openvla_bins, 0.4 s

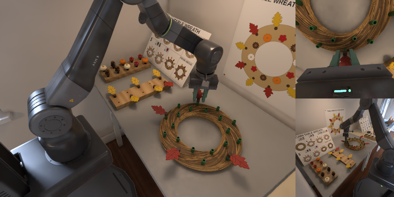R 229 1 795, 3 74 67, -99 -7 12, 28. Base. Camera 618, -3 -74 -67

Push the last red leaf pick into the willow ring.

102 89 135 131 105 105 65 128 128 128
